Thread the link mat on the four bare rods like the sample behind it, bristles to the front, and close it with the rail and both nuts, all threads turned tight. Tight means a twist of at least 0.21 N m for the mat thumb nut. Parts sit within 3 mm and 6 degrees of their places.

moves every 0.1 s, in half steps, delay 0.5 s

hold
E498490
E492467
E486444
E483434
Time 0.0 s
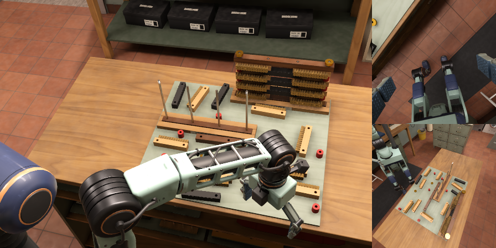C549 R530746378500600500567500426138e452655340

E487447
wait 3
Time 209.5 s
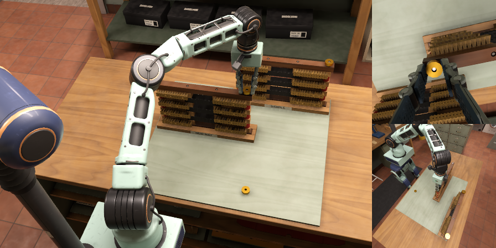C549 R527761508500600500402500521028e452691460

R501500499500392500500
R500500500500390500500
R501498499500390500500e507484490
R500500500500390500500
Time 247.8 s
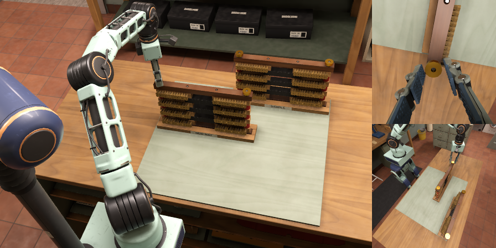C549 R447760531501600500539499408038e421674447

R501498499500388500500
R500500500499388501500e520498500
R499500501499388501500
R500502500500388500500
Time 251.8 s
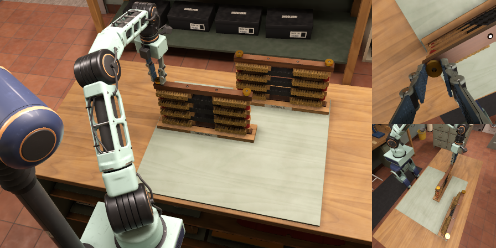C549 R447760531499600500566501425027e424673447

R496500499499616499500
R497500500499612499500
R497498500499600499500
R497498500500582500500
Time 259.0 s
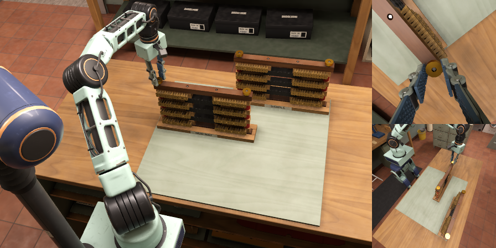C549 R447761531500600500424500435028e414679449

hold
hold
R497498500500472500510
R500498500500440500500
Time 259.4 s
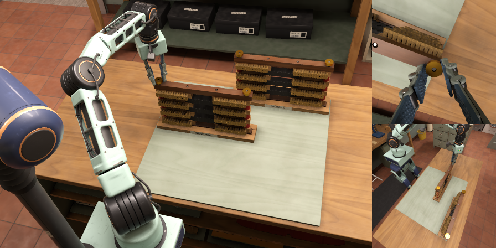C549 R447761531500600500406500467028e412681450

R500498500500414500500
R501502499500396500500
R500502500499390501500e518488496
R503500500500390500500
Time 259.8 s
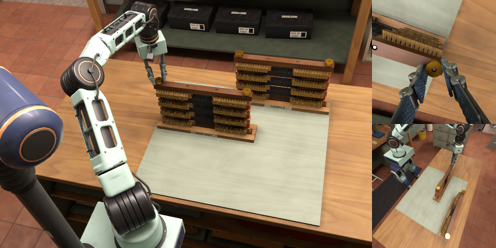C549 R447761531500600500408500460028e412681450

R501500501500388500500
R500500500500390500500
R500500500500390500500e520488495
R501500499499388501500
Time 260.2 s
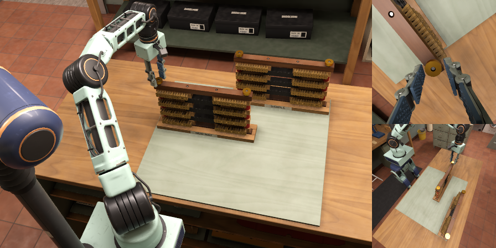C549 R447761531500600499457499409038e416678449

R501500499499390501500
R501498501501390501500
R500500500501388501500e518490496
R499500499500388500500
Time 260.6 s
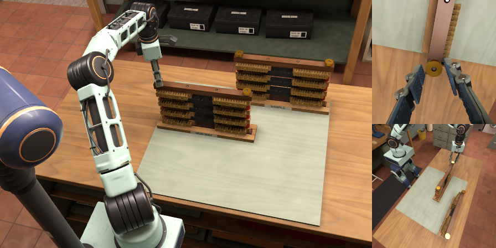C549 R447761531501600500539500408038e421675448

R500500500500390500500
R500500500499392501500
R500500500499390501500
R500500500500390500500
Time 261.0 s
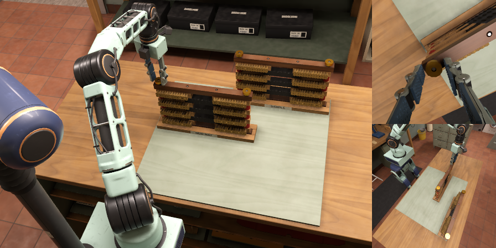C549 R447761531500600500598500478038e426672447

R500500500500388500500
R501500499500388500500e518496499
R500500500500388500500
R500500500500388500500
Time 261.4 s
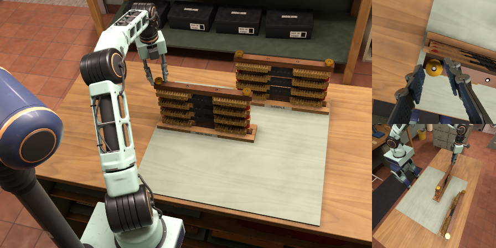C549 R447761531500600500588501548038e431671446

R500500500499390501500
R500500500499390501500
R500500500501390501500
R500500500501392501500
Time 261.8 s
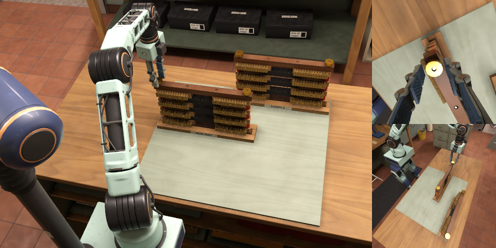C549 R447761531500600500523500597038e436670446

R500500500500406500500e513500502
R500502500500428500500
R499500501500460500500
R501500499500488500500
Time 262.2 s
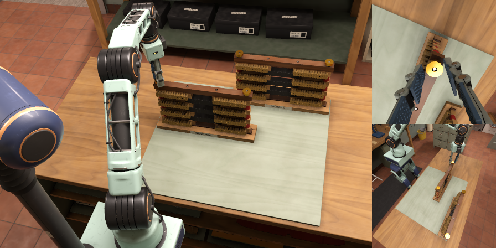C549 R447761531500600500444500583038e442669445

hold
R500500500
R500498500500506500480
R500500500500528500500
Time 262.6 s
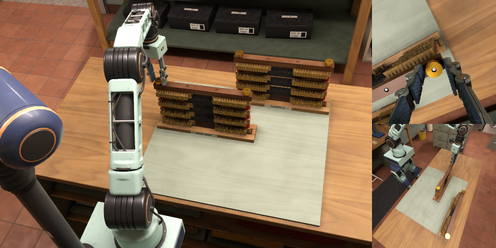C549 R447761531500600500409500542038e444669445

R500500500500558500500
R500500500500586500500
R501500501500606500500
R501500501499616499500
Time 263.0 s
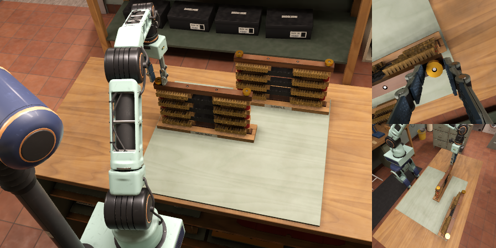C549 R447761531500600500410500543038e444669445

R501500499499616499500
R501500499499616499500e470502501
R501500499499614499500
R501500499499616499500
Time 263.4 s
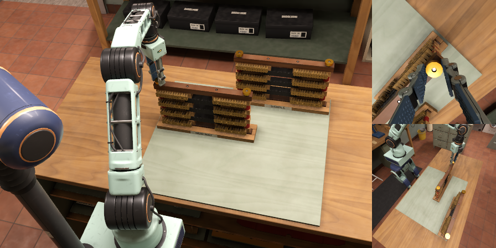C549 R447761531499600500450500587029e441669446

R501500499499616499500
R501500499499616499500
R501500499499614499500e470510504
R501500499499616499500
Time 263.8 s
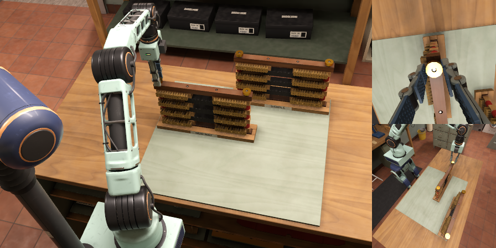C549 R447761531499600500544500590029e435669446

R501498499499616499500
R500498500499614499500
R500498500499616499500
R499498499500616497500
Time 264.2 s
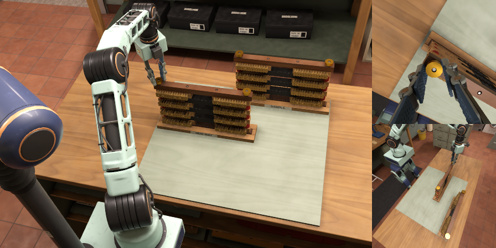C549 R447761531499600500594500535029e430671446

R499498499500614497500e469512502
R499498499499616499500
R499498499499618499500
R499498499499616499500
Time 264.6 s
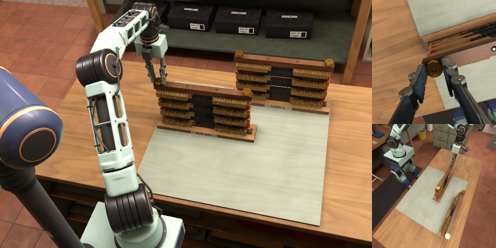C549 R447761531499600500587501450029e425673447

R497498500499616499500e473520507
R497498500499616499500
R497498500499612499500
R497498500500598500500
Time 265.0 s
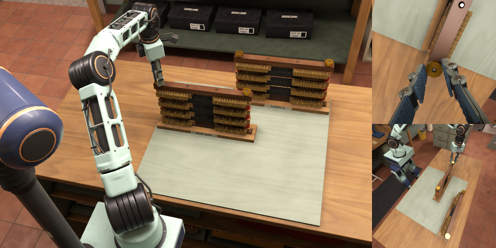C549 R447761531499600500518500402029e420675448

R497498500500582500500
R497498500500564500500
R499498501500548500500
R499498501500526500500e491508503
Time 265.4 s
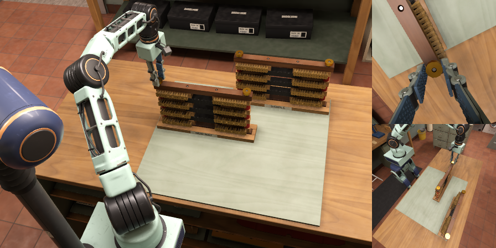C549 R447761531500600500436500423029e415679449

hold
hold
hold
R499498501500472500510
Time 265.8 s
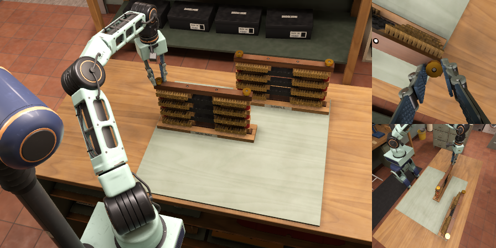C549 R447761531500600500407500463029e412681450

R500500500500440500509
R500500500500414500500
R501502499500398500500
R501500499500392500500e518486496
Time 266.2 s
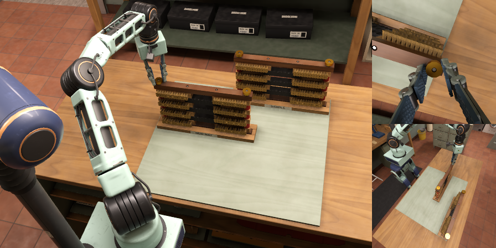C549 R447761531500600499405500467029e412682450

R501500499500390500500
R500500500499388501500
R500500500499388501500
R501500501500390500500
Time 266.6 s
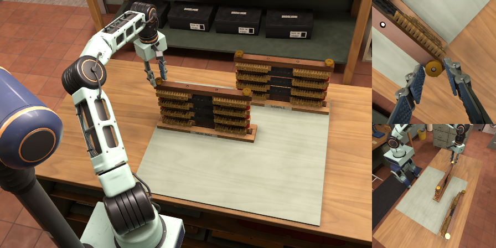C549 R447761531500600500448500415038e415679449

R500500500501390501500e517486495
R500500500501390501500
R500500500500388500500
R500500500499390501500
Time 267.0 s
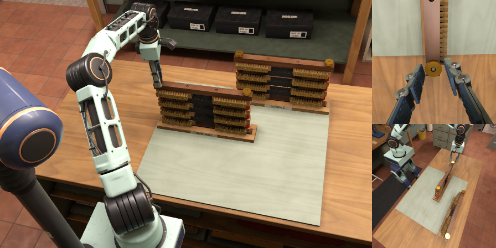C549 R447761531500600499519499402038e420676448

R500498500499390501500
R501498499500388500500
R500500500500388500500e518494496
R500500500500390500500
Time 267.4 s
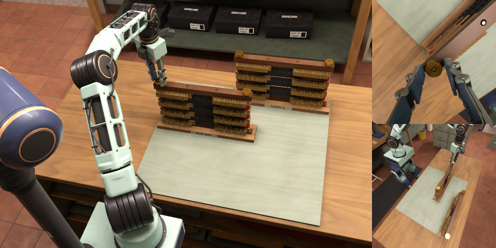C549 R447761531500600500586500449038e424673447

R500500500500390500500
R500500500499390501500
R500500500499390501500
R500500500500388500500
